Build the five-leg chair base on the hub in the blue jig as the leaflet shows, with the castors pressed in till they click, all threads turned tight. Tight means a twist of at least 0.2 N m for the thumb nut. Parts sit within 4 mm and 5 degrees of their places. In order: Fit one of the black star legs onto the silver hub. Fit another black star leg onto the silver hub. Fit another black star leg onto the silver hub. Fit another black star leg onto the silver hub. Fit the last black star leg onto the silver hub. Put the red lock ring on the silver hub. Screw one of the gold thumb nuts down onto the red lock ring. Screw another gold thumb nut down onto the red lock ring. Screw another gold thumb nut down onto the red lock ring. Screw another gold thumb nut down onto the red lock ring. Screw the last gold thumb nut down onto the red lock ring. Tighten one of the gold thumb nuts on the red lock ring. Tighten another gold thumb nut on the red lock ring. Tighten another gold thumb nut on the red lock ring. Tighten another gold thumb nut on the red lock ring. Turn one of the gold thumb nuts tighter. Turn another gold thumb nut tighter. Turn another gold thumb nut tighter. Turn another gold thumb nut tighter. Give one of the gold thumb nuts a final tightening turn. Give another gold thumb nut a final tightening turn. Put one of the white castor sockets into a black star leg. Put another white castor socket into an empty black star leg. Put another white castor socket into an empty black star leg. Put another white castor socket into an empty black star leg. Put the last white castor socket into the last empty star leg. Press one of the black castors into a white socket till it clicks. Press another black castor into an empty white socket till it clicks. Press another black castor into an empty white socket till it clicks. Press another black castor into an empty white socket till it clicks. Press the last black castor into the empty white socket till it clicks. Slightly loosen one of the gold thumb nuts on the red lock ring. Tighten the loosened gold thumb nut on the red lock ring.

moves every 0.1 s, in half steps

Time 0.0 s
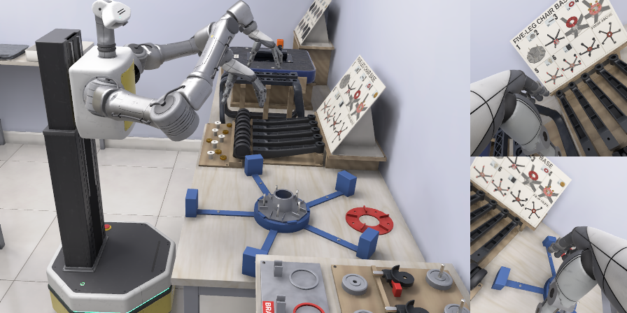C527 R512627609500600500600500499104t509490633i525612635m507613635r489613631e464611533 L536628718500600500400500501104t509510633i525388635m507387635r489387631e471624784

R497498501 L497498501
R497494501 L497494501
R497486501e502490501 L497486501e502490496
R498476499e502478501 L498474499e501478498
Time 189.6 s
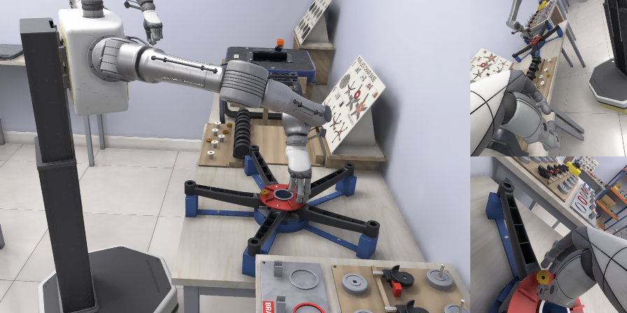C527 R556677546499600499513500401027t515529634i526572635m507572636r489544571e508581515 L411625779500600500447500585004t517464622i519434624m507453580r489457571e335553752

R497498496501388498500
R497498496501388498500e456462444
R496498498501388498500
R498498499503390499500
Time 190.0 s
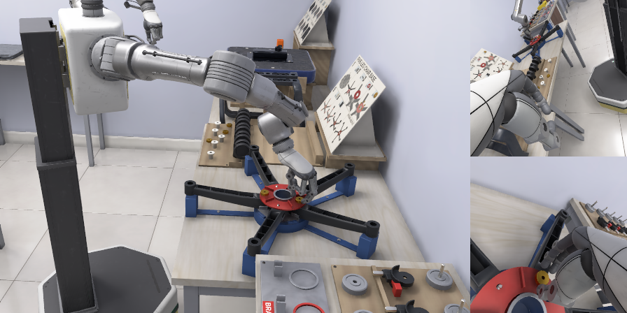C527 R556677546499600499582500443027t515529634i526572635m507572636r489544571e498573503 L411625779500600500447500585004t517464622i519434624m507453580r489457571e335552752

R499498497503388499500
R497500496503388499500
R496500495504404500500e472474480
R497502496504428500500
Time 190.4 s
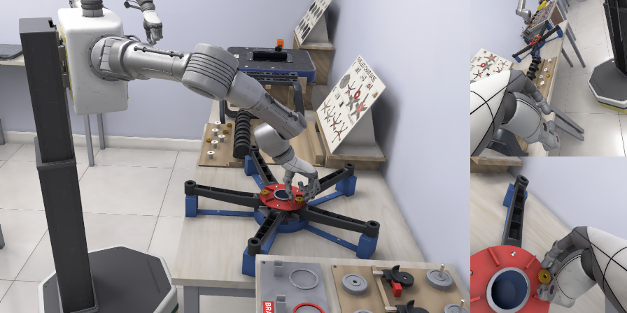C527 R555678545499600498598501518027t515529634i526572635m507572636r489544571e489568494 L411625779500600500447500585004t517464622i519434624m507453580r489457571e335552752

R502502496505452498500
R504508497504476497500
R504510497
R498506499503500499500
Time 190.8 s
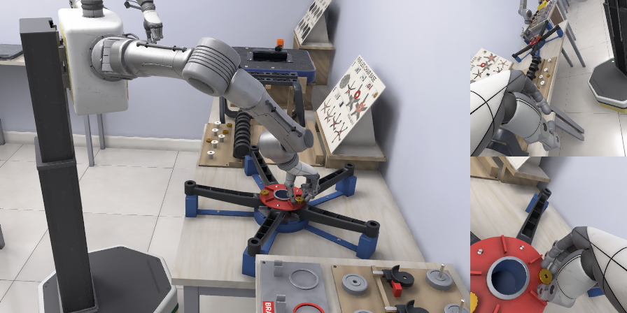C527 R556680545500600499592500540026t515530634i526572635m507573636r489544571e490566495 L411625779500600500447500585004t517464622i519434624m507453580r489457571e335552752

hold
Rt500499501
hold
Rt500500501i500497500m500497500
R499500497500502500500t501504500i500495500m500494500
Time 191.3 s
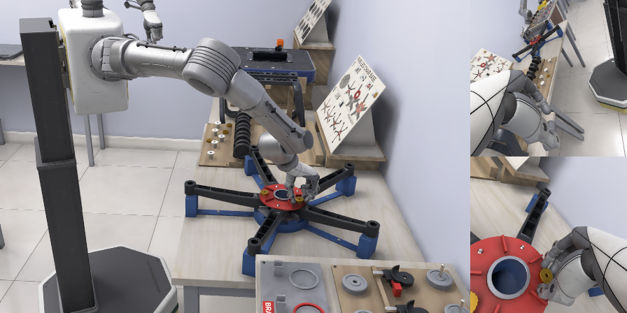C527 R556680545500600500592500540026t515530634i526572635m507572636r489544571e490566495 L411625779500600500447500585004t517464622i519434624m507453580r489457571e335552752

R497500496500504500500t501505500i500495500
R496498498500506500500t501506500
R496498498500510500500t500502499i499498499
R496500498500514500500t500506498i499495498m500494497r500500498
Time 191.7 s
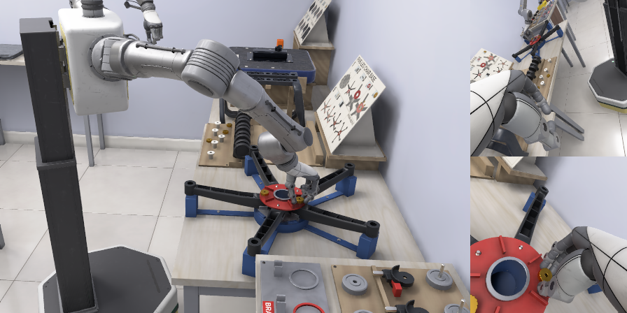C527 R556680545500600500594500535019t516534635i526569636m507569637r489544571e489567494 L411625779500600500447500585004t517464622i519434624m507453580r489457571e335552752

R498500499500522500500t501511496i498492497m500492496r500500497
R498498499500538500500t501513496i498491498m500491496r500500497
R498498499500558500500t501513496r500500497
R498498499498584499500t501512496r500500497
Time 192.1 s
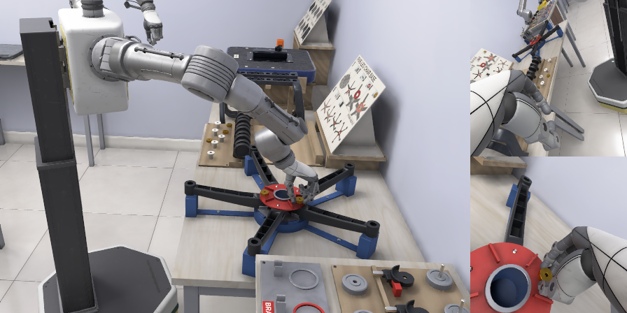C527 R556680545500600500599500515017t516535634i526568635m507568635r489544568e489570494 L411625779500600500447500585004t517464622i519434624m507453580r489457571e335552752

R498498499498604499500t501512496m499493497r500500497
R500498500498612499500t501513496r500500497e557530554
R500498500497612501500t501513496r500501497
R500498500497612501500t501514496m500495498r500501497
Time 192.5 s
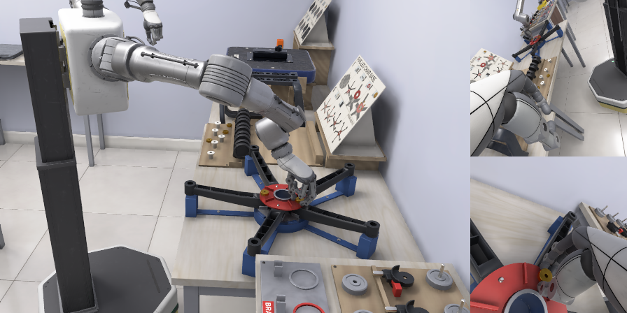C527 R556680545500600501576500435017t516533634i526567636m506566635r489544564e499577503 L411625779500600500447500585004t517464622i519434624m507453580r489457571e335552752

R498498499497614501500t501514496r500501497
R499498497499612502500t501514496i499494498
R499498497499612502500t501515496r500501498
R499498497499612502500t501515496
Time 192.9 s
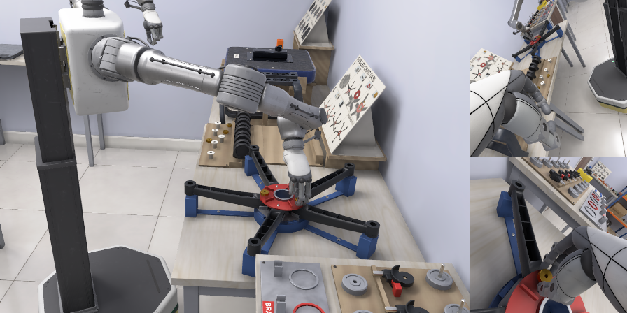C527 R556680545500600501503501400017t516533634i526567635m506566635r489545561e508585515 L411625779500600500447500585004t517464622i519434624m507453580r489457571e335552752

R499498497499614502500t501515496r499502499
R499498497499614502500t501515495
R499498497500614500500t500515495
R500498496500612500500t500515496
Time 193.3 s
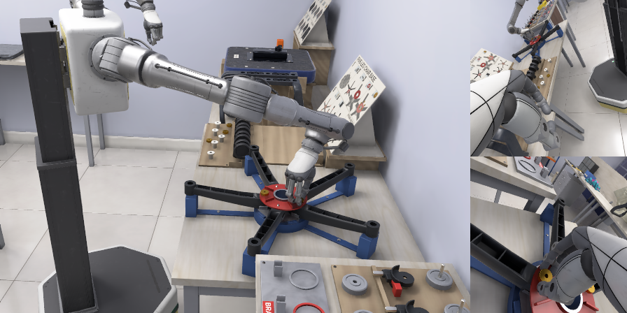C527 R556680546500600500427500431017t516533634i526567635m506566635r488547560e511595522 L411625779500600500447500585004t517464622i519434624m507453580r489457571e335552752

R498498495502612501500t500514496
R498498495502612501500t500514496
R498498495500612500500t500515496
R498498495501612498500t500515496m500496499
